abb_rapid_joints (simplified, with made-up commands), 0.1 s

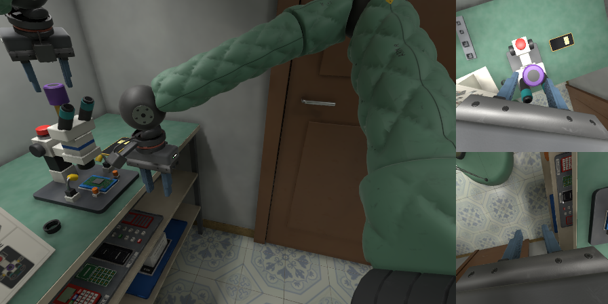R joints 131 43 -126 130 109 -68 -56, 576 -149 932, 0 1 -100, 77 64 1, 40. L joints 110 24 -84 91 -92 99 -104, 826 -10 1155, 34 7 -94, 17 -99 -1, 54. Torso joints 510. Base. Camera 137 -53 1292, 70 -49 -52, -57 -82 0
T_ROB_R: MoveAbsJ [131.1,43.1,-125.7,129.7,109.5,-68.0,-55.9], v10, fine, tool0;
T_ROB_R: g_MoveTo 39.6;
T_ROB_L: MoveAbsJ [109.9,23.5,-84.4,91.3,-92.1,98.7,-103.6], v10, fine, tool0;
T_ROB_L: g_MoveTo 53.6;
Set_torso [510.0];
Set_base [0.0,0.0,0.0];

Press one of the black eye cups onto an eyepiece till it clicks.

T_ROB_R: MoveAbsJ [131.0,43.1,-125.7,129.7,109.5,-67.9,-55.8], v10, fine, tool0;
T_ROB_L: MoveAbsJ [111.0,24.9,-83.1,93.6,-90.2,100.2,-102.5], v200, fine, tool0;
Set_base [-0.1,0.0,0.0];
